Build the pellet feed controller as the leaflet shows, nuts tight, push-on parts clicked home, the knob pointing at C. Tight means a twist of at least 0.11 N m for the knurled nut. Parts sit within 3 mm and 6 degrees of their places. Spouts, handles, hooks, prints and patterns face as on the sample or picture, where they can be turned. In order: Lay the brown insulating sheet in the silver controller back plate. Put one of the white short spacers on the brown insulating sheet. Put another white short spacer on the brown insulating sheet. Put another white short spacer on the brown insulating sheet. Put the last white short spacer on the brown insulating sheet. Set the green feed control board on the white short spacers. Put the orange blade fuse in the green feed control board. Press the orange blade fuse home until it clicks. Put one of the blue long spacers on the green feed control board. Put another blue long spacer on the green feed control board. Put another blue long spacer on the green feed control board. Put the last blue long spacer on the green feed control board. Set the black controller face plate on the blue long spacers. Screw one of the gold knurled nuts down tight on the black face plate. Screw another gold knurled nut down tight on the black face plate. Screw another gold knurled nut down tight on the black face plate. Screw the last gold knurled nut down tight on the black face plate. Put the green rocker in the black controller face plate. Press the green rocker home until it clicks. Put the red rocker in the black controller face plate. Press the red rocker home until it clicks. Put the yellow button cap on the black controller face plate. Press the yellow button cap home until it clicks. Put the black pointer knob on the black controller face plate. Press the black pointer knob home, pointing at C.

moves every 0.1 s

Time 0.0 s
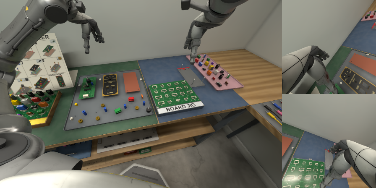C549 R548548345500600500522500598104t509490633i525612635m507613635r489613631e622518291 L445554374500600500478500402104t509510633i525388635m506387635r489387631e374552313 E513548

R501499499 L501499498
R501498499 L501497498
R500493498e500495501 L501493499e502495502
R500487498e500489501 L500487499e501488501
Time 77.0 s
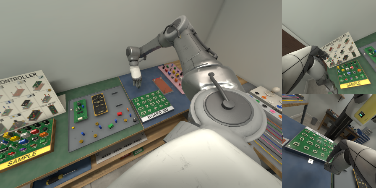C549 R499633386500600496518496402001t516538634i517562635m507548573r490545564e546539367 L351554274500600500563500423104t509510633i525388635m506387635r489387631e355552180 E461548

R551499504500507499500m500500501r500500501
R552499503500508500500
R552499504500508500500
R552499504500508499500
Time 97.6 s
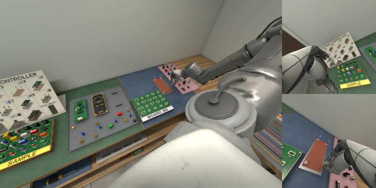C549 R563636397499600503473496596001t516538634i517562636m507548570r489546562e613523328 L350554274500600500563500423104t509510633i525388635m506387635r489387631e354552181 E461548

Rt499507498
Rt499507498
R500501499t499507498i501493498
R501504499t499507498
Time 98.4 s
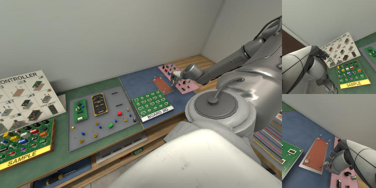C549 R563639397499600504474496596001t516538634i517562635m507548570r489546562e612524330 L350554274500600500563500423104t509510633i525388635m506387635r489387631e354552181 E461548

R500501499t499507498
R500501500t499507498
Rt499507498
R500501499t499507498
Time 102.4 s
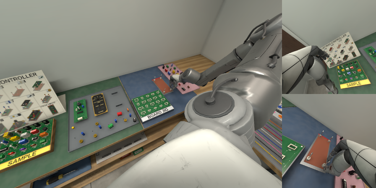C549 R564646397499600504474496596010t515532635i516570636m507547580r490544571e610528334 L350554274500600500563500423104t509510633i525388635m506387635r489387631e354552181 E461548

R499470499
R500472499
R500478498
R500488498
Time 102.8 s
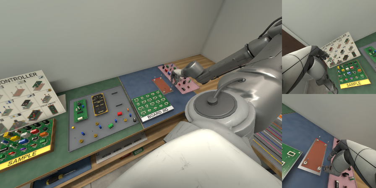C549 R563634397499600504474496596010t515532635i516570636m507547580r490544571e614522327 L350554275500600500563500423104t509510633i525388635m506387635r489387631e354552181 E461548

hold
hold
hold
hold
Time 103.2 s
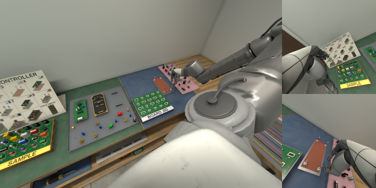C549 R563634397499600504474496596010t515532635i516570636m507547580r490544571e614522327 L350554275500600500563500423104t509510633i525388635m506387635r489387631e354552181 E461548

hold
Rt500497500i500504500m500500502
Rt498486502i501517502m499503519
Rt495471502i504530502m498517541
Rt494464499i507535500m498548550
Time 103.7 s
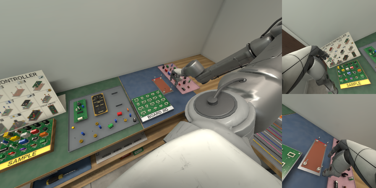C549 R563634397499600504474496596045t512512637i518593638m505554611r490544571e614522327 L350554274500600500563500423104t509510633i525388635m506387635r489387631e354552181 E461548

Rt496471496i506527496m500561535
Ri506514497m502542514
Rm502525501
hold
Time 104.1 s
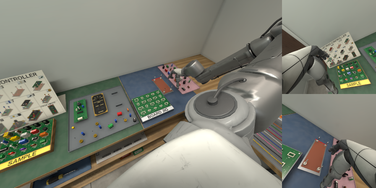C549 R563634397499600504474496596103t509490633i525611635m506609635r490544571e614522327 L350554274500600500563500423104t509510633i525388635m506387635r489387631e354552181 E461548

hold
R486499495500496500500t501504501i500499500m500498500
R472499491500492500500t501507501i500496500m500493500
R461499487500489499500t502510501i500493500m500490500
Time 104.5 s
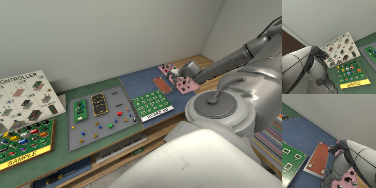C549 R555634395499600504466496594095t510495634i525606637m506608635r490544571e613523328 L350554275500600500563500423104t509510633i525388635m506387635r489387631e354552181 E461548

R454499485500486500500t502511500i500493499m500489500
R450499483500485500500t502510500m500489500
R450499483500485500500t501504500i500494499m500495500
R451499484500486500500t501504500m500495500
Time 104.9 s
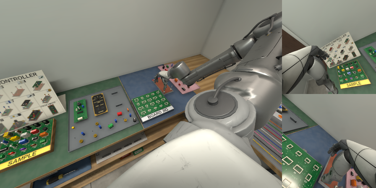C549 R534634388499600503446496584076t511505634i525599635m506597635r490544571e609526335 L350554274500600500563500423104t509510633i525388635m506387635r489387631e354552181 E461548

R451499484500486500500i500495500
R450498484499485500500t500502500i500499500m500499500e478508523
R451498484499485500500t500507500i500496500m500497500r500500499e477507523
R451499484500485501500t500501500i500498500m500499500r500500501e475508523
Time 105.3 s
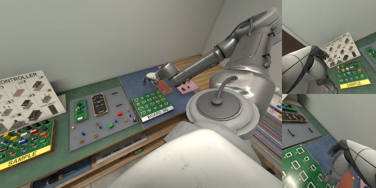C549 R513634382498600502429497571068t512510634i525595635m506594635r490544570e601530344 L350554274500600500563500423104t509510633i525388635m506387635r489387631e354552181 E461548

R451500483500486501500t500505500i500497500m500497500r499500500e471508524
R451499484500486500500t500498500i500499500m501500500r500500501
R451498484500485500500
R450498484500485500500m500501500
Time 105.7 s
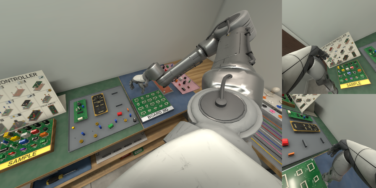C549 R491634375498600501416498553068t512509634i525593635m507593635r489544571e588533353 L351554274500600500563500423104t509510633i525388635m506387635r489387631e355552181 E461548

R451499484500486500500
R451499484500486500500e456501520
R451498484500485501500e454499517
R451498484500485501500
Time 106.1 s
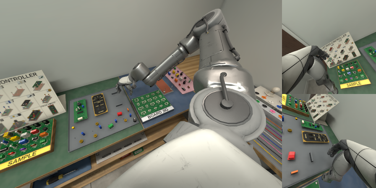C549 R470633369498600501406498534068t512509634i525593635m507593635r490544571e570533362 L351554274500600500563500423104t509510633i525388635m506387635r489387631e355552181 E461548

R451499483500486500500
R451498484500486500500
R451499484500486500500
R452499484500485500500
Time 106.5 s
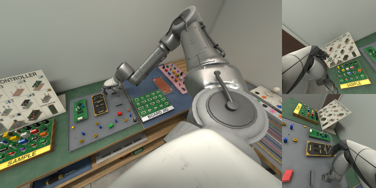C549 R448633362499600500401499513068t512509634i525593635m507593635r490544571e549532366 L351553274500600500563500423104t509510633i525388635m506387635r489387631e355552181 E461548

R452499484500485501500
R451498484500486501500
R451498484501486500500
R452499484501486500500
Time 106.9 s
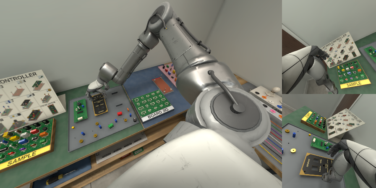C549 R427633355499600500400499491068t512509634i525593635m507593635r490544571e525529364 L351553274500600500563500423104t509510633i525388635m506387635r489387631e355552181 E461548

R452499484500486501500
R452498484500485501500
R452498485500485500500
R456500486500487500500e446504475
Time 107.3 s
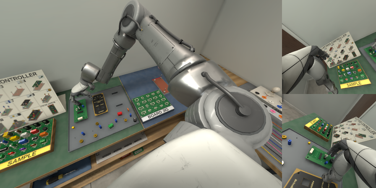C549 R406633349499600499405499469068t512509634i525593635m507593635r490544571e499526356 L351554274500600500563500423104t509510633i525388635m506387635r489387631e355552181 E461548

R461502487501489501500e455512478
R473509491501492501500e468518484
R485512494500495501500e479520490
R495509497e491515496
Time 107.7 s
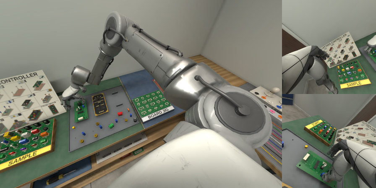C549 R395638345499600499409499459068t512509634i525593635m507593635r490544571e486532349 L351554274500600500563500423104t509510633i525388635m506387635r489387631e356552181 E461548

Re497508499
hold
R502499500500500500500
hold
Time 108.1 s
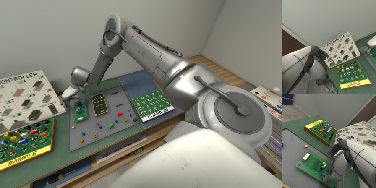C549 R395638345499600499409499459068t512509634i525593635m507593635r490544571e485533349 L351554274500600500563500423104t509510633i525388635m506387635r489387631e355552181 E461548

hold
hold
hold
R503499500
R504499501
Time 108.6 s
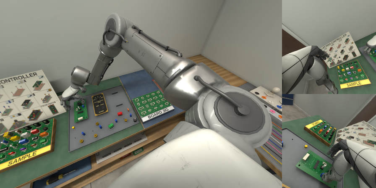C549 R395638346499600499409499459068t512509634i525593635m507593635r490544571e485533349 L351554274500600500563500423104t509510633i525388635m506387635r489387631e355552181 E461548

hold
hold
R502501500
R502510500
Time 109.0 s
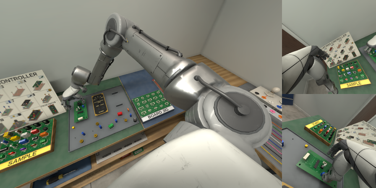C549 R395638346499600499409499459068t512509634i525593635m507593635r490544571e485533349 L351554274500600500563500423104t509510633i525388635m506387635r489387631e355552181 E461548

R502519499
R501521499
R501519500
R502515500
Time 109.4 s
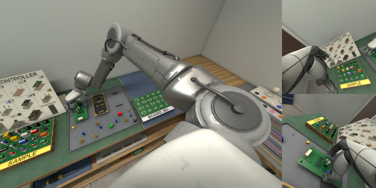C549 R395647346499600499409499459068t512509634i525593635m507593635r490544571e484541349 L351554274500600500563500423104t509510633i525388635m506387635r489387631e355552181 E461548

R502511500
R502505499
hold
hold
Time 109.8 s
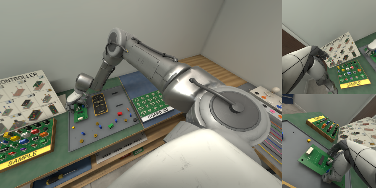C549 R395649346499600500409499459069t512508634i525593635m506593635r490544571e484543350 L351554274500600500563500423104t509510633i525388635m506387635r489387631e355552181 E461548

Ri501501500m501501501
Rt500502500i500498500m501499501
Rt501505500i500495500m500495501
hold
Rt501505500i500495500
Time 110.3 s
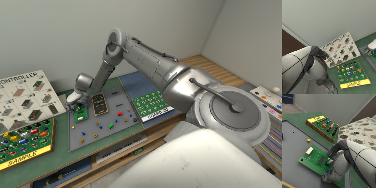C549 R395649346498600500409498459065t512510634i525590635m507592635r490544571e484543350 L351554274500600500563500423104t509510633i525388635m506387635r489387631e355552181 E461548

Rt501505500i500495500m500495500
Rt501505500i500499500m500495500
Rt500501500
Rt500504500i500498500m500498500
Rt501512500i500494500m500494499r500500498
Rt501520498i499490499m500490498r500500497
Rt502523497i499488499m500488498r500500497
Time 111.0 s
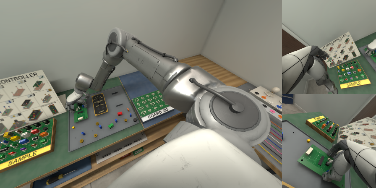C549 R395649346498600500409498459062t512512634i525589635m507592635r490544569e484543350 L351554274500600500563500423104t509510633i525388635m506387635r489387631e355552181 E461548

Rt501523497r500500497
Rt501523497r500500497
Rt501523497r500500497
Rt501523497r500500497
R503501500t501523497r500501497
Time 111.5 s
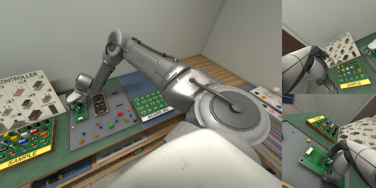C549 R395649346499600500409498459062t512512634i525589635m507592635r490544565e484543350 L351554274500600500563500423104t509510633i525388635m506387635r489387631e355552181 E461548

R503497500t501523497r500501497
R503490500t501523497r500501497
R502479500t502523497
R504472500t502523497r499501498
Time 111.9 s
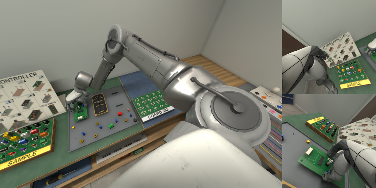C549 R396645346499600499409499459062t512511634i526588636m507591635r490545562e485539349 L351554274500600500563500423104t509510633i525388635m506387635r489387631e356552181 E461548

R515467505t502523497
R527468511t502523497r500502499
R539479516t502523497
R547492520t502523497r500501500
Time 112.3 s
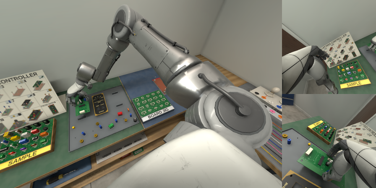C549 R405634350498600500409499459062t512511634i526588635m507591635r489547560e495528354 L351554274500600500563500423104t509510633i525388635m506387635r489387631e356552181 E461548

R550498522t502523497
R550499521t502523497
R550500520t502523497
R551500520t502523497
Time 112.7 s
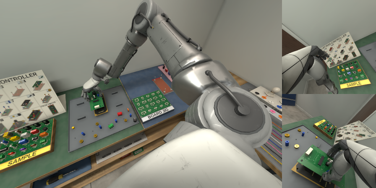C549 R426633359498600500409498459062t512511634i526588636m507591635r489547560e513525361 L351554274500600500563500423104t509510633i525388635m506387635r489387631e355552180 E461548

R551500520t502523497
R550499520t502523497
R549499521499499499500t502523497
R549500521t502523497e537505505
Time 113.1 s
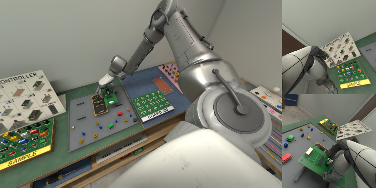C549 R446633368498600499409498458062t512511634i526588636m507591635r489547560e530523364 L351554274500600500563500423104t509510633i525388635m506387635r489387631e355552180 E461548

R549500521t502523497e544509504
R550500521t502523497e545511502
R549499520t502523497e543513500
R548499520t502523497e542514498
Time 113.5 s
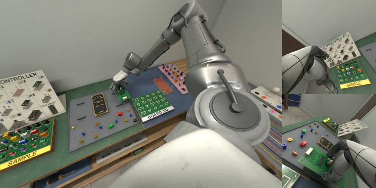C549 R467633377499600499409499458062t512511634i526588636m507591635r489547560e551528365 L351554274500600500563500423104t509510633i525388635m506387635r489387631e355552180 E461548

R548499520t502523497e540515496
R549499521t502523497e537512494
R549500520t502523497
R548499520t502523497
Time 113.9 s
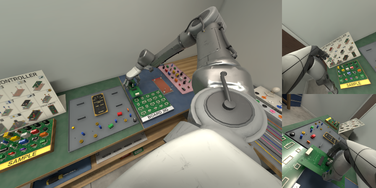C549 R488634386499600499409498458062t512511634i526588636m507591635r489547560e568532362 L351554274500600500563500423104t509510633i525388635m506387635r489387631e355552180 E461548

R548499520t502523497e525509493
R548499520t502523497
R548500520t502523497
R548499519t502523497
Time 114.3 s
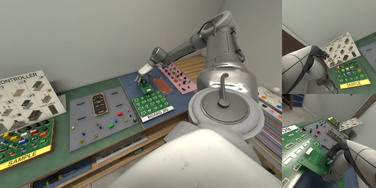C549 R509634395499600499409498458062t512511634i526588636m507591635r489547560e579534358 L351554274500600500563500423104t509510633i525388635m506387635r489387631e355552180 E461548

R547499519t502523497
R547499519t502523497
R548499519t502523497
R547499519500500499500t502523497
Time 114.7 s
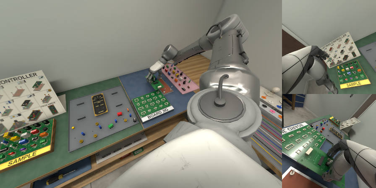C549 R529634404499600499409498458062t512511634i526588636m507591635r489547560e585536355 L351554274500600500563500423104t509510633i525388635m506387635r489387631e355552180 E461548

R544499518t502523497
R539500516t502523497e497510504
R529505511t502523497e495510504
R518509507t502523497e493511505
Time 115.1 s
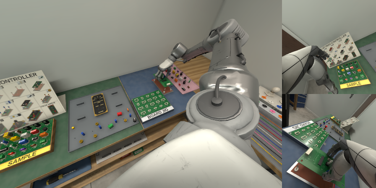C549 R546635411499600498409498458062t512511634i526588636m507591635r489547560e586540355 L351554274500600500563500423104t509510633i525388635m506387635r489387631e354552181 E461548

R509507502t502523497e495509504
R502501500t502523497
Rt502523497
Rt502523497
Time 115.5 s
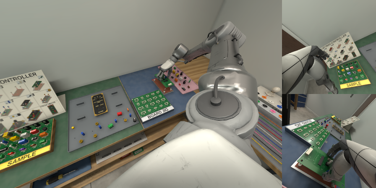C549 R548636412499600498409499458062t512511634i526588636m507591635r489547560e585541356 L351553274500600500563500423104t509510633i525388635m506387635r489387631e354552181 E461548

Rt502523497
Rt502523497
R499499498t502523497
R498498497t502523497
R498498497t502523497
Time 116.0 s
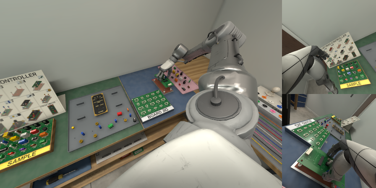C549 R548637411499600498409499458062t512511634i526588636m507591635r489547560e585541356 L351553274500600500563500423104t509510633i525388635m506387635r489387631e354552181 E461548

Rt502523497
Rt502523497
Rt502523497
Rt502523497
R500501498t502523497
R499504498t502523497
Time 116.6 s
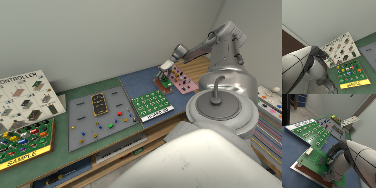C549 R548637411499600499409499458062t512511634i526588636m507591635r489547560e585541356 L351553274500600500563500423104t509510633i525388635m506387635r489387631e354552181 E461548

R499505498t502523497
R500504499t502523497
R499502499t502523497
R498501498t502523497
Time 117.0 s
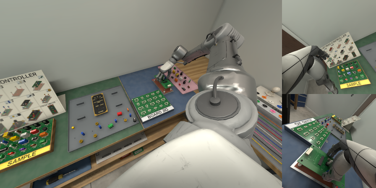C549 R547639411499600499409499458062t512511634i526588636m507591635r489547560e585543356 L351553274500600500563500423104t509510633i525388635m506387635r489387631e354552181 E461548

Rt502523497
R499499497t502523497
R500499497t502523497
Rt502523497
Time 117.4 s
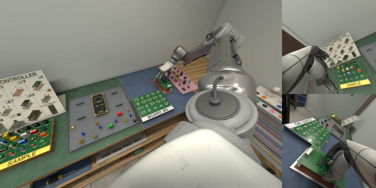C549 R547640411499600499409499458062t512511634i526588636m507591635r489547560e585543356 L351553274500600500563500423104t509510633i525388635m506387635r489387631e354552181 E461548

R501499499t502524497
Rt502523497
R500499499t502523497
R499500499t502523497
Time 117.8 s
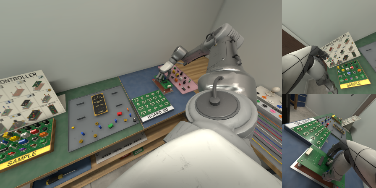C549 R547640411499600499409499458062t512511634i526588636m507591635r489547560e585543356 L351554274500600500563500423104t509510633i525388635m506387635r489387631e354552181 E461548

Rt502523497
R500499498t502523497
Rt502523497
Rt502523497
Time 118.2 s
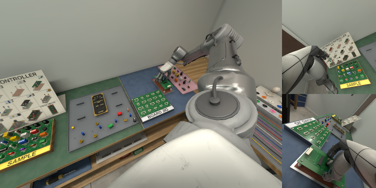C549 R547640411499600499409499458062t512511634i526588636m507591635r489547560e584543356 L351553274500600500563500423104t509510633i525388635m506387635r489387631e354552181 E461548

Rt502523497
R500503499t502523497
R500509499t502523497
R500513498t502523497
R500514498t502523497
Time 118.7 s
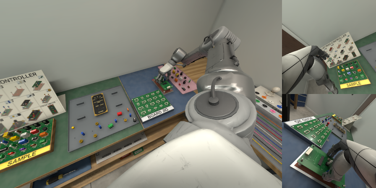C549 R547644411499600498409499458062t512511634i526588636m507591635r489547560e583546357 L351553274500600500563500423104t509510633i525388635m506387635r489387631e354552181 E461548

R500512499t502523497
R500509498501500500500t502523497
R500504498t502523497
Rt502523497
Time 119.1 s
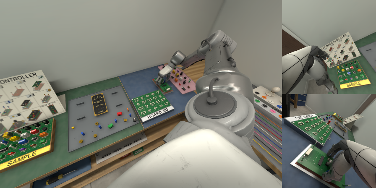C549 R547649411499600499409499458062t512511634i526588636m507591635r489547560e583549357 L351553274500600500563500423104t509510633i525388635m506387635r489387631e354552181 E461548

Rt502523497
Rt502523497
R500499499t502523497i499489499
Rt501517498i499493499m500492498r500499502
Rt500505500i500501500m500499500r500499505
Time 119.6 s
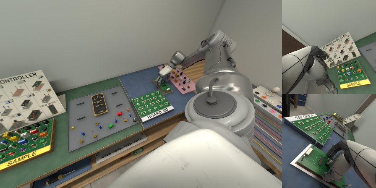C549 R547649411499600499409499458062t512511634i526588636m507591635r489547561e583549357 L351553274500600500563500423104t509510633i525388635m506387635r489387631e354552181 E461548

Rt499495500i500507500m500505500r501496508
Rt499493500i500509500m500506500r500499507
Rt499492500m500506500r500499506
Ri500503500m500502500r500500504
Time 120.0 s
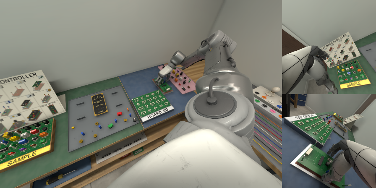C549 R547649411499600499409499458074t511506634i526596636m507597635r489544569e583549357 L351553274500600500563500423104t509510633i525388635m506387635r489387631e354552181 E461548

Rt500499500
hold
R500494498
R500487498
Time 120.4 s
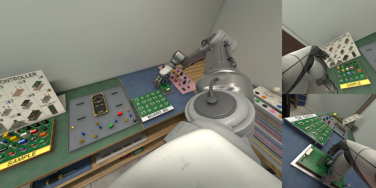C549 R547648411499600499409499458076t511505634i526597636m507597636r489544572e583548357 L351554274500600500563500423104t509510633i525388635m506387635r489387631e354552181 E461548

R500479499
R500473499
R500470498
R500470498
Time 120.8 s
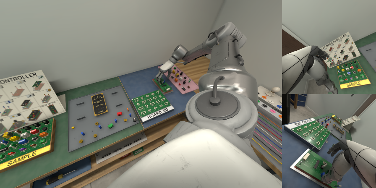C549 R547636411499600500409499458076t511505634i526597636m507597636r489544572e586542355 L351553274500600500563500423104t509510633i525388635m506387635r489387631e354552181 E461548

R500479499
hold
hold
hold
